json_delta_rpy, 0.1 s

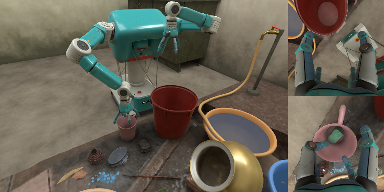R 506 -285 150, 0 0 -100, 100 -4 0, 51, tips 0 -31 123, 78 0 121, 0 32 123, -77 0 121. L 417 46 515, 0 0 -100, 0 -100 0, 126, tips 0 73 123, 73 0 123, 0 -73 123, -73 0 123. Camera 1198 -501 798, -75 36 -55, 43 90 0

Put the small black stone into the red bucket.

{"right": {"position": {"x": 20.5, "y": 4.5, "z": 6.9}, "rotation": {"roll": 0.0, "pitch": -1.2, "yaw": 1.5}, "grip": 0.42, "index": {"index_x": 3.8, "index_y": 0.0, "index_z": -2.7}, "ring": {"ring_x": -1.2, "ring_y": 0.0, "ring_z": -0.9}}}
